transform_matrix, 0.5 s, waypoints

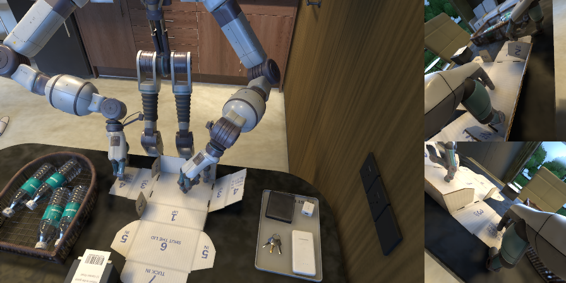R 530 -62 6, 13 1 -99, 98 12 13, 32, tips 24 22 136, 24 94 138, 8 54 93. L 584 226 23, -1 0 -100, -60 80 0, 45, tips 21 -12 154, 21 -102 154, 8 -54 91. Base. Camera 1261 335 910, -72 -5 -70, -7 100 0
right matrix: -0.123 0.984 0.132 0.530 0.992 0.122 0.014 -0.062 -0.003 0.133 -0.991 0.006; gripper: 0.032; thumb: 0.024 0.022 0.136; index: 0.024 0.094 0.138; middle: 0.008 0.054 0.093
left matrix: -0.797 -0.604 -0.007 0.584 -0.604 0.797 -0.002 0.226 0.007 0.002 -1.000 0.023; gripper: 0.045; thumb: 0.021 -0.012 0.154; index: 0.021 -0.102 0.154; middle: 0.008 -0.054 0.091
base: 0.000 0.000 0.000

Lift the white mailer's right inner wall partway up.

right matrix: -0.183 0.954 0.236 0.538 0.983 0.178 0.039 -0.057 -0.005 0.239 -0.971 0.034; thumb: 0.023 0.022 0.136; middle: 0.008 0.054 0.094
left matrix: -0.798 -0.602 -0.012 0.583 -0.602 0.798 -0.003 0.227 0.011 0.005 -1.000 0.006; gripper: 0.047; index: 0.021 -0.104 0.154
